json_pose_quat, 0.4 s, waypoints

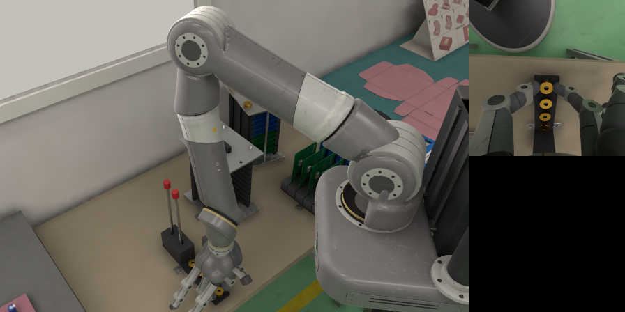R 369 -24 791, 3 3 -100, 68 73 4, 22, tips 0 -25 176, 30 118 163, 0 21 178, -30 118 163. Base. Camera 265 623 1826, 8 -75 -66, -99 -12 1
{"arm": {"position": [0.369, -0.024, 0.791], "rotation": [0.007, 0.367, 0.930, 0.020], "gripper": 0.022, "thumb": [0.000, -0.025, 0.176], "index": [0.030, 0.118, 0.163], "middle": [0.000, 0.021, 0.178], "ring": [-0.030, 0.118, 0.163]}, "base": [0.000, 0.000, 0.000]}

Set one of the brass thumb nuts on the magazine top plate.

{"arm": {"position": [0.369, -0.024, 0.816], "rotation": [0.003, 0.366, 0.930, 0.017], "gripper": 0.007, "thumb": [0.000, -0.021, 0.175], "index": [0.030, 0.109, 0.169], "middle": [0.000, 0.015, 0.176], "ring": [-0.030, 0.113, 0.166]}, "base": [0.000, 0.000, -0.001]}
